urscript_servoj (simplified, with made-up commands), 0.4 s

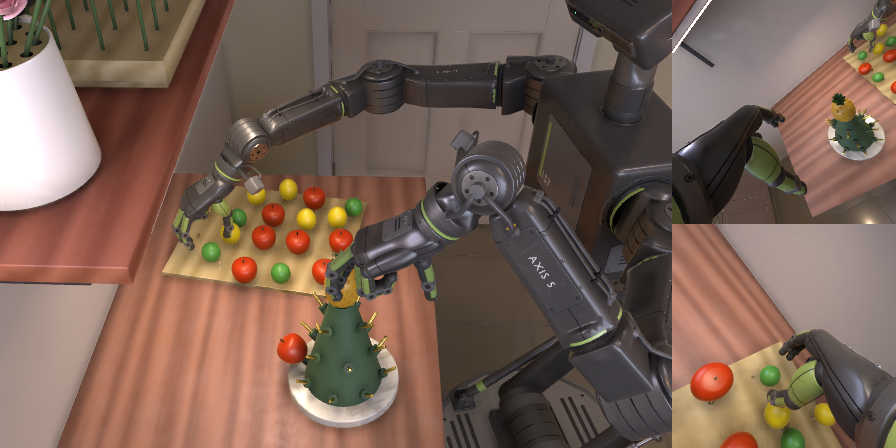R joints 84 24 -87 50 73 -51 19, 713 -189 71, 1 -1 -100, 98 19 1, 59, tips 15 10 124, 24 83 126, 6 83 126, -10 40 66, -21 39 60. L joints 101 57 -56 100 86 -99 26, 471 280 362, 0 0 -100, -96 26 0, 96, tips 15 11 123, 24 -105 124, 6 -105 125, -10 -40 66, -21 -39 60. Torso joints 406. Base. Camera 623 878 1015, -11 -74 -66, -99 17 -2
right: servoj([1.4666, 0.4207, -1.5192, 0.8659, 1.2827, -0.8886, 0.3359])
right: rq_move(99)
right: set_thumb([0.015, 0.010, 0.124])
right: set_index([0.024, 0.083, 0.126])
right: set_middle([0.006, 0.083, 0.126])
right: set_ring([-0.010, 0.040, 0.066])
right: set_little([-0.021, 0.039, 0.060])
left: servoj([1.7704, 1.0018, -0.9790, 1.7434, 1.5057, -1.7267, 0.4581])
left: rq_move(0)
left: set_thumb([0.015, 0.011, 0.123])
left: set_index([0.024, -0.105, 0.124])
left: set_middle([0.006, -0.105, 0.125])
left: set_ring([-0.010, -0.040, 0.066])
left: set_little([-0.021, -0.039, 0.060])
set_torso([0.406])
set_base([0.000, 0.000, 0.0000])

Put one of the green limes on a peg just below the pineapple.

right: servoj([1.4316, 0.4098, -1.5181, 0.8452, 1.2679, -0.8555, 0.3340])
right: rq_move(127)
right: set_thumb([0.015, 0.015, 0.124])
right: set_index([0.024, 0.078, 0.126])
right: set_middle([0.006, 0.077, 0.126])
left: set_thumb([0.015, 0.012, 0.123])
left: set_index([0.024, -0.106, 0.124])
set_base([0.000, 0.000, -0.0001])
